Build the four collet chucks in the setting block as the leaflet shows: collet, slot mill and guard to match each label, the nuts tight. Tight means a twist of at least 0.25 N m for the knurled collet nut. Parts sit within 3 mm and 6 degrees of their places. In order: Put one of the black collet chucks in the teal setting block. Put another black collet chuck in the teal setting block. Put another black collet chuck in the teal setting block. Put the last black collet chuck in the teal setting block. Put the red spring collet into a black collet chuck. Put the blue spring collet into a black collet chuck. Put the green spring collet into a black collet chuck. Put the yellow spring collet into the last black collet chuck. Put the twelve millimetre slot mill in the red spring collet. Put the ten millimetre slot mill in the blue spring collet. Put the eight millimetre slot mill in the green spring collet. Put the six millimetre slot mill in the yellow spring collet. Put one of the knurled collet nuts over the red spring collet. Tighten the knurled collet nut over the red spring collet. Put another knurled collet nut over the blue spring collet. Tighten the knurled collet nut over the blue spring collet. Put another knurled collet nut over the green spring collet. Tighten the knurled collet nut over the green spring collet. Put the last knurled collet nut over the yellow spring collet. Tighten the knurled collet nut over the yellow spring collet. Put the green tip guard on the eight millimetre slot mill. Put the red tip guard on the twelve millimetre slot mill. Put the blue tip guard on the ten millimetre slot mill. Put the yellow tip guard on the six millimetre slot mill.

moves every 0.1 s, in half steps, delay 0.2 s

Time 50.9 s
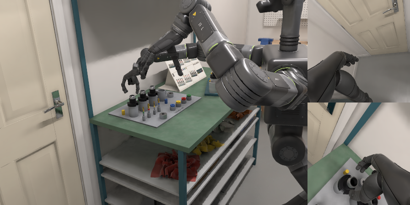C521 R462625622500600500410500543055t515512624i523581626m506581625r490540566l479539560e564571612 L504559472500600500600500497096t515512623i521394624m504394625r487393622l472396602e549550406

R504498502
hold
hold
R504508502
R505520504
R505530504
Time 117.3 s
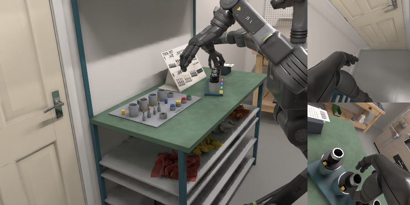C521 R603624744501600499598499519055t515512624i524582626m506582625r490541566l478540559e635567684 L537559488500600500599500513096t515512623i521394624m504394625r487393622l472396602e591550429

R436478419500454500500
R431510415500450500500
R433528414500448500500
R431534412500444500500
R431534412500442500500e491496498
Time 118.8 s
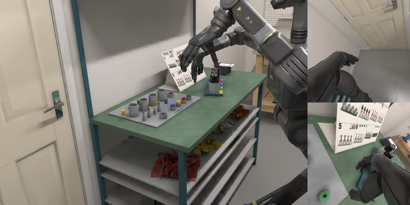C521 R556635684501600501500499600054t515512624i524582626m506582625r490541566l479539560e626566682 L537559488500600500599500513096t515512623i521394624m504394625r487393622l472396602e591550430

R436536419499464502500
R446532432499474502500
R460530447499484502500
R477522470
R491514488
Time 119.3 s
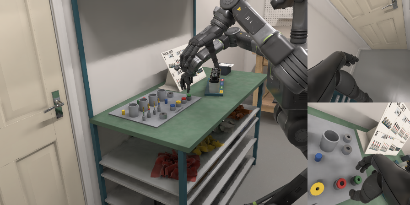C521 R541643666501600500471500596054t515512624i524582626m506582625r490541566l479539560e614567677 L536559488500600500599500513096t515512623i521394624m504394625r487393622l472396602e591550430

R500506500
hold
R503498500500498500500
R503498500
hold
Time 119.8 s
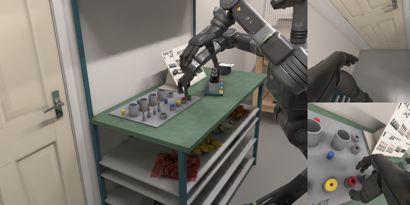C521 R538647662500600500468500595054t515512624i524582626m506582625r490541566l479539560e610569675 L537559488500600500599500513096t515512623i521394624m504394625r487393622l472396602e591550430

R502504501
R503512500
R503522500
R503526500
R503526500
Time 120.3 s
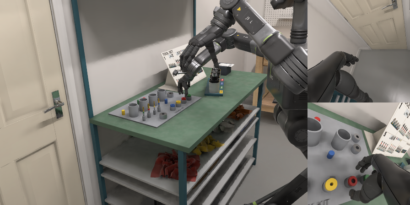C521 R538648662500600500468500595054t515512624i524582626m506582625r490541566l479539560e610569675 L536559488500600500599500513096t515512623i521394624m504394625r487393622l472396602e591550430

R501518498
R501510498
hold
hold
hold
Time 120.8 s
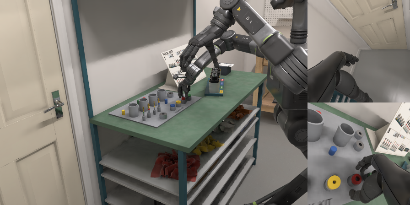C521 R538654662500600500468500595054t515512624i524582626m506582625r490541566l479539560e608572675 L536559488500600500599500513096t515512623i521394624m504394625r487393622l472396602e591550430

hold
R502498501
R502500504
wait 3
Rt500505500i500495499m500496500
Rm500495500
Rt500505500i500495500m500495500
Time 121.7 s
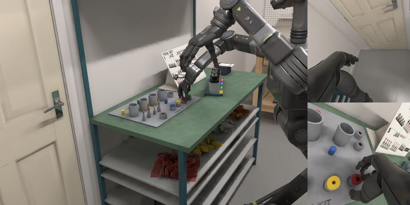C521 R538654663500600500468500595054t515512624i524582626m506582625r490541566l479539560e608572675 L536559488500600500599500513096t515512623i521394624m504394625r487393622l472396602e591550430

Rt500504500i500495500m500495500
Rm500495500
Rt500503500i500495500m500495500
Rt500503500i500496500m500495500
Rt500503500i500496500m500495500
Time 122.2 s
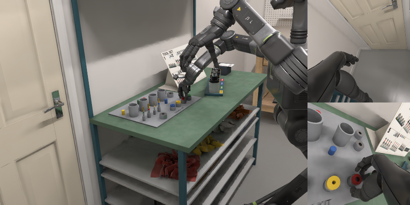C521 R538654663500600500468500595039t515519624i524573625m506573625r490541566l479539560e608572675 L536559488500600500599500513096t515512623i521394624m504394625r487393622l472396602e591550430

Rt500503500i500496500m500495500
Rt500503500i500496500m500495500
Rt500504500i500496500m500495500
Ri500496500m500495500
Rt500504500i500496500m501500500
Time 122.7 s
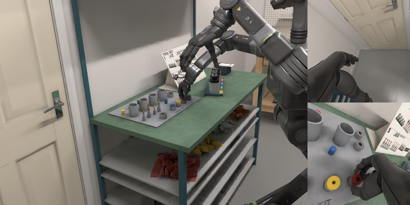C521 R538654663500600500468500595028t515523624i524567625m506566625r490541566l479539560e608572675 L536559488500600500599500513096t515512623i521394624m504394625r487393622l472396602e591550430

Rt500504500i499496500
R501496498t500501500i499500500m500498499
R501488498t500505499i499497499m499494498r500500499l500500499
R501476498t501509498i499495499m499493498r500500497l500500497
R501460498l501500497
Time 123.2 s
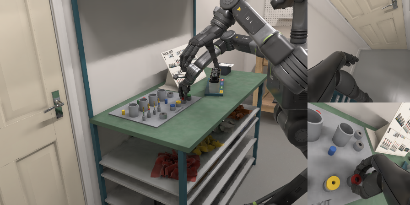C521 R539654663500600500468500595023t515526624i524564626m506565625r490541566l479539560e608572675 L536559488500600500599500513096t515512623i521394624m504394625r487393622l472396602e591550430

R503454500t501511498i499495499m500495499r500500497
R503462500t501512497i499494498m500494498r500500497l501501497
R502478501t501513497i499493498
R500490500t501514496m500493497r500500497l500500498
Rr500500497l500500498
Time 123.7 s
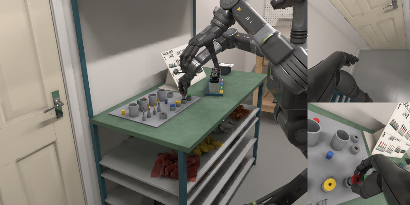C521 R539646663500600500467500595020t515527624i523563625m506562625r490540562l479540555e611569676 L537559488500600500599500513096t515512623i521394624m504394625r487393622l472396602e591550430

Rl500500498
Rt500514496r500501497l500501498
R503496500
R508486509500502500500
R517474523r499501499l500501499
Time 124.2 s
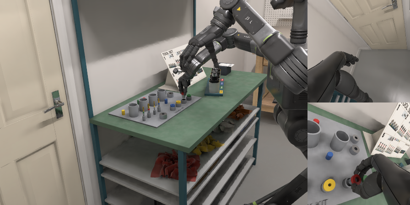C521 R538645663500600500468500595020t515528624i523563626m506562625r490541557l479540552e611569676 L536559488500600500599500513096t515512623i521394624m504394625r487393622l472396602e591550430

R535466549500504500500
R553464573500506500500e579492532
R563464588500506500500r500502499
R567466591500508500500
R569466595500510500500
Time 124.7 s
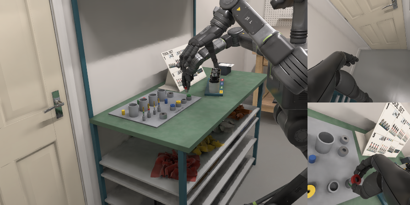C521 R548638676500600500471500596020t515528624i523563626m506562625r490542556l478542551e625567682 L536559488500600500599500513096t515512623i521394624m504394625r487393622l472396602e591550430

R567466596502510501500
R566468595503510500500
R567468594501510498500
R567466594501512498500
R567468594501512498500
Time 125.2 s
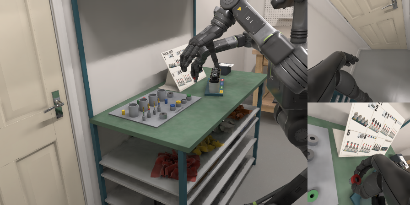C521 R563631698500600500478500598020t515528624i523563626m506562625r490543556l478542551e644572686 L537559488500600500599500513096t515512623i521394624m504394625r487393622l472396602e591550430

R566466595501512498500
R564466594500512500500
R564466594502512501500e542524491
R567468594503512500500e532524494
R565468592501512498500
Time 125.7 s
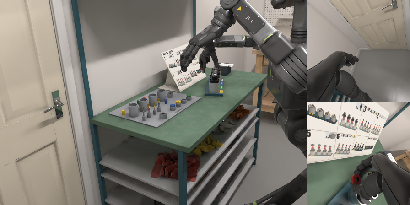C521 R581622725500600500490500599020t515528624i523563626m506562625r490543556l478542551e662579685 L537559488500600500599500513096t515512623i521394624m504394625r487393622l472396602e591550430

R565466592501510498500
R564464594503510500500
R565466592503510500500
R564472594501508498500
R564478594500508500500
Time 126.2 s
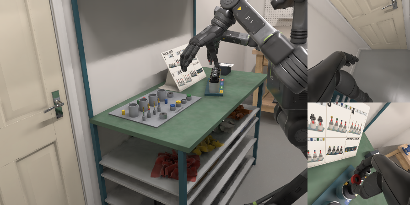C521 R596615747501600501498500600020t515528624i523563626m506562625r490543556l478542551e665581684 L537559488500600500599500513096t515512623i521394624m504394625r487393622l472396602e591550430

R550500576
R537522553503504500500
R518530529
R506522509
R498512499
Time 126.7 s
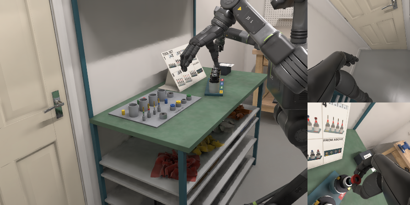C521 R610616766501600500503500600020t515528624i523563626m506562625r490543556l478542551e663579685 L537559488500600500599500513096t515512623i521394624m504394625r487393622l472396602e591550430

hold
hold
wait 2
Ri499492497m500494498
R495496496
hold
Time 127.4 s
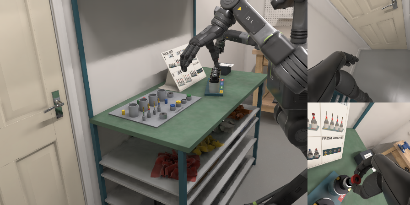C521 R610618766501600501503499600020t515528624i523563626m506562625r490543556l478542551e664579685 L537559488500600500599500513096t515512623i521394624m504394625r487393622l472396602e591550430

hold
hold
R498508496501500498500e498508499
R498518496502500497500
R498528496502500497500
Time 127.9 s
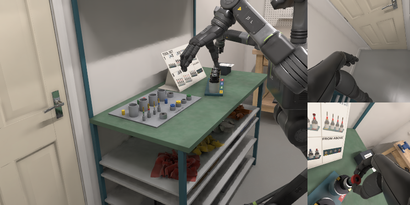C521 R609618766501600501503499600020t514528624i524563625m506562625r490543556l478542551e664579685 L537559488500600500599500513096t515512623i521394624m504394625r487393622l472396602e591550430

R500528497
R500522497501500498500t502513497
R500512497
R498504499
hold
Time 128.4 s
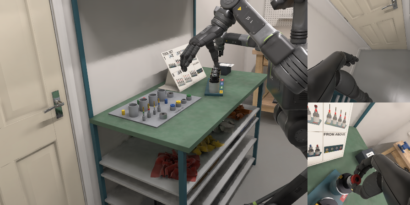C521 R609625766504600502503498600020t514528624i524563625m506562625r490543556l478542551e664580685 L537559488500600500599500513096t515512623i521394624m504394625r487393622l472396602e591550430

hold
hold
Rt501507498i500497499m500497499
Rt500501500i500500501m500500501
Rt500499500i500501500m500501500
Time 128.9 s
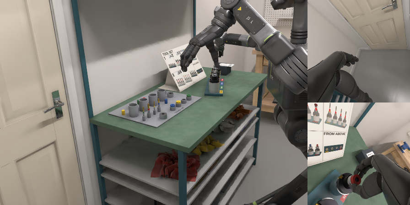C521 R609625766503600503503497600020t515527624i524563625m506562625r490543556l478542551e664580685 L537559488500600500599500513096t515512623i521394624m504394625r487393622l472396602e591550430

Rt500499500i500502500m500502500
Rt500499499i500502499m500503500
Rt500498500i500503500m500504501
Rt500492500i500508500m500513501r500498504l500500502
Rt500491500i500511500m500519501r500499503l500499503
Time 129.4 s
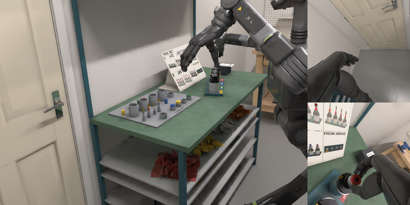C521 R609625766503600502503497600024t515525624i524565625m506562624r490543556l478542551e664580685 L537559488500600500599500513096t515512623i521394624m504394625r487393622l472396602e591550430

Rt500494500i500509500m500512500r500498507l501498506
Rm500504500r500499504
Rm500498500r500500504l500500503
Rr500500502l500500502
R498488496m500499500r500500502
